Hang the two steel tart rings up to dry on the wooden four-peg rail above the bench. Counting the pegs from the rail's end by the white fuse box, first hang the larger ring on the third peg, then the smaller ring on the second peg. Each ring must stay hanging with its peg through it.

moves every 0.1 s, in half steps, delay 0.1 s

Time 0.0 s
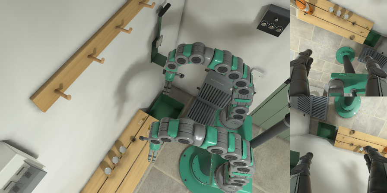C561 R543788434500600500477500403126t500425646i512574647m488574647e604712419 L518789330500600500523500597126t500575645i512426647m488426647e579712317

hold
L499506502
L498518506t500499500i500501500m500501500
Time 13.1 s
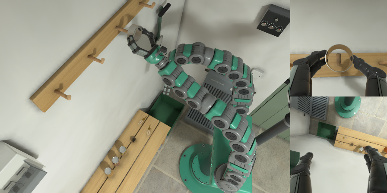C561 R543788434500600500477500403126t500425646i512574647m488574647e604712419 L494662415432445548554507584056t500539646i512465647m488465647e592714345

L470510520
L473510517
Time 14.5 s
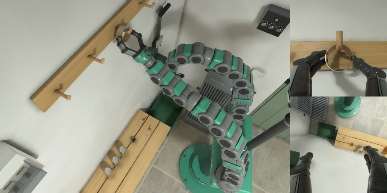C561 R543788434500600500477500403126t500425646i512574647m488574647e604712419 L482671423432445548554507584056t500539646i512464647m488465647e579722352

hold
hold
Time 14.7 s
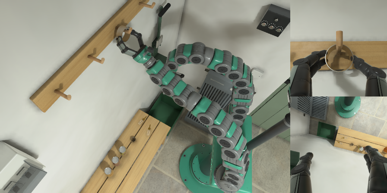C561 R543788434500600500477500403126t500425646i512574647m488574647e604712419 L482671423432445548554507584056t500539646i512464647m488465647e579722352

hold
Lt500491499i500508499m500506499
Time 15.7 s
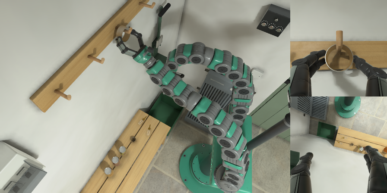C561 R543788434500600500477500403126t500425646i512574647m488574647e604712419 L482671423432445548554507584065t500543646i512460647m488461647e579722352

hold
hold
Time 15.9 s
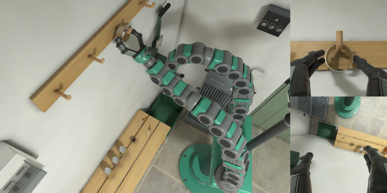C561 R543788434500600500477500403126t500425646i512574647m488574647e604712419 L482671423432445548554507584072t500546646i512456647m488456647e579722352

hold
L503504497
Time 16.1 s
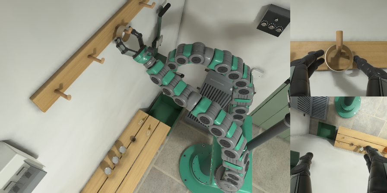C561 R543788434500600500477500403126t500425646i512574647m488574647e604712419 L482671423432445548554507584073t500546646i512456647m488456647e579722352

L509510493t500503500i500497500m500497500
L518516488
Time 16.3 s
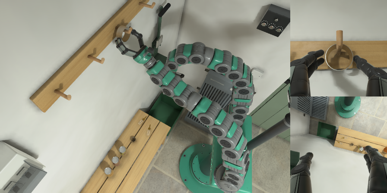C561 R543788434500600500477500403126t500425646i512574647m488574647e604712419 L482672422432445548554507584073t500546646i512456647m488456647e579722352

L525522482m500497500
L534532475t500503500i500496500m500496500
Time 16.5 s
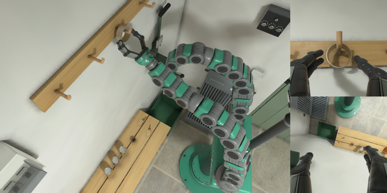C561 R543788434500600500477500403126t500425646i512574647m488574647e604712419 L485674420432445548554507584077t500548646i512454647m488453647e582721350

L544540468499500497500m500497500
L545552465496500494500t500504500i500495500m500496500
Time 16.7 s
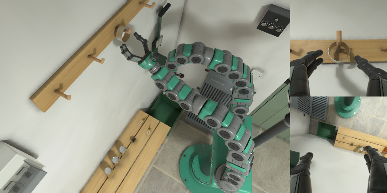C561 R543788434500600500477500403126t500425646i512574647m488574647e604712419 L489678418432445548554507584080t500549646i512452647m488452647e586720348

L537568468492498488500t500502500i500498500m500498500
L526580474489498480500t500502500i500498500m500498500
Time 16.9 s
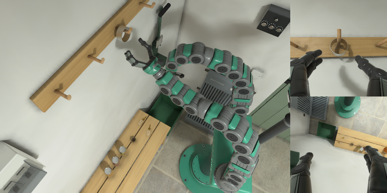C561 R543788434500600500477500403126t500425646i512574647m488574647e604712419 L494684414431447549554507584084t500551646i512450647m488450647e592718344

L514592482485500474500
L507600483483500469500
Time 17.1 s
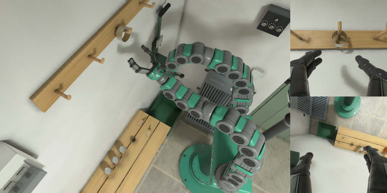C561 R543788434500600500477500403126t500425646i512574647m488574647e604712419 L496694411426455551554506584085t500552646i512449647m488449647e598717341

L501604487482498466500i500500499
L498606490480498465500e525496491
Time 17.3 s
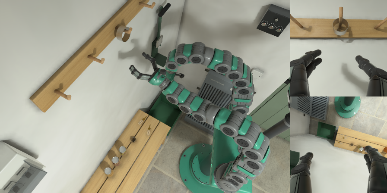C561 R543788434500600500477500403126t500425646i512574647m488574647e604712419 L497705410422467553555505584086t500552646i512449647m488449647e601717337

L498602490480498465500t500499500i500501500m500501500e521496491
L498602488478498465500e512496492
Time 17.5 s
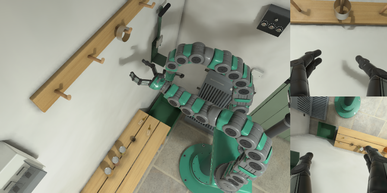C561 R543788434500600500477500403126t500425646i512574647m488574647e604712419 L497717409418480554555504584086t500552646i512449646m488449647e604717336

L498606490478500465500m500499500e507498494
L498604490480500465500m500501500e499500497
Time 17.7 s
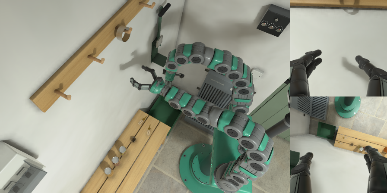C561 R543788434500600500477500403126t500425646i512574647m488574647e604712419 L497728408417494555555504584085t500552646i512449647m488449647e605716335

L496604490480498465500t500500499m500499500
L498604490480498465500t500497500i500502500m500503500
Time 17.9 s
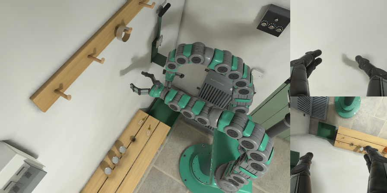C561 R543788434500600500477500403126t500425646i512574647m488574647e604712419 L496740406417508555555503584085t500552646i512450647m488449647e605717335

L498606490480500465500t500499500i500501500m500501500
L499604491480500465500t500497500i500502500m500502500
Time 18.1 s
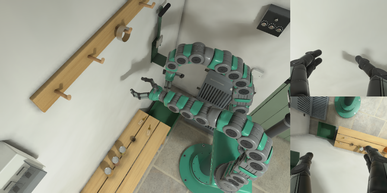C561 R543788434500600500477500403126t500425646i512574647m488574647e604712419 L496752405418522553555502584083t500550646i512450647m488450647e604717335

L498602490480498465500t500501500i500501500
L498604490481498468500t500498500i500502500m500502500
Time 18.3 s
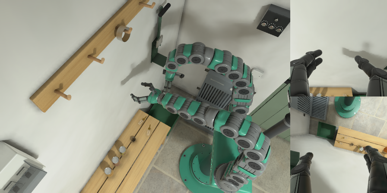C561 R543788434500600500477500403126t500425646i512574647m488574647e604712419 L496764404422536551555501584082t500549646i512451647m488450647e601718336

L496604490482500471500t500501500i500501500m500501500
L495604491486500477500
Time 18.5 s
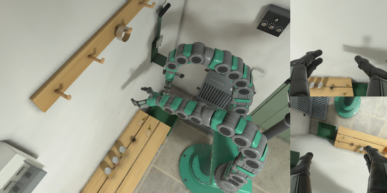C561 R543788434500600500477500403126t500425646i512574647m488574647e604712419 L496775403426548547554500584081t500549646i512451647m488451647e598719338

L498606490489500485500
L499606491495500491500t500499500
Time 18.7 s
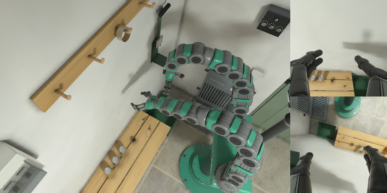C561 R543788434500600500477500403126t500425646i512574647m488574647e604712419 L495787402430556545554500584081t500550646i512452647m488451647e594722340

L499608491t500499500
L498610490t500496500i500503500m500503500
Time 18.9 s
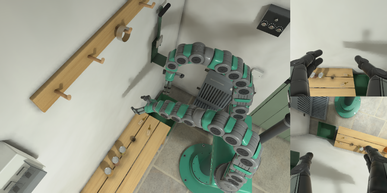C561 R543788434500600500477500403126t500425646i512574647m488574647e604712419 L495799401432558544554500584081t500550646i512452647m488451647e590725341

L498610488498498499500t500499500i500501500m500501500
L500610489t500497500i500502500m500502500
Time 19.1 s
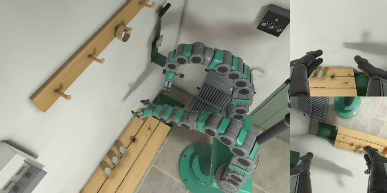C561 R543788434500600500477500403126t500425646i512574647m488574647e604712419 L495810400432558544554500584078t500548646i512453647m488452647e586730341

L498606490t500501500i500500499m500500499
L498608488i500499500m500500499e456560516
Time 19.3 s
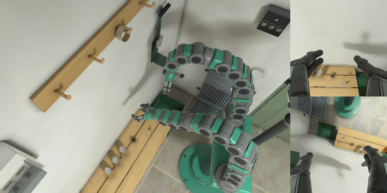C561 R543788434500600500477500403126t500425646i512574647m488574647e604712419 L495822399432558544554500584077t500547646i512453647m488453647e581736343

L500612489500498500500t500501500i500501500m500501500e455566520
L499608491i500499500m500500501e454568517
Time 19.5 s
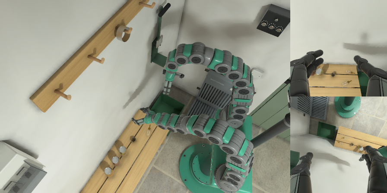C561 R543788434500600500477500403126t500425646i512574647m488574647e604712419 L495834398432559543554500584078t500548646i512453646m488453646e576742344

L498606490i500501500e451572514
L500612489e450576516
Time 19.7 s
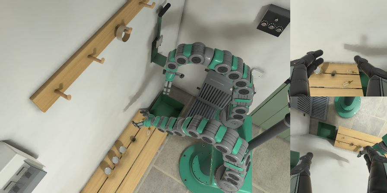C561 R543788434500600500477500403126t500425646i512574647m488574647e604712419 L494846397431558543553500585078t500548646i512453647m488453647e571750346

L501610487
L498610488500498500500t500496500i500503500m500503500
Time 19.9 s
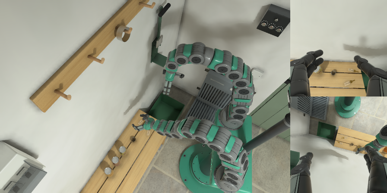C561 R543788434500600500477500403126t500425646i512574647m488574647e604712419 L494858396431558543553500585077t500548646i512453647m488453647e566758347

L498606490t500499500i500501500m500501500
L498610488t500497500i500502500m500502500
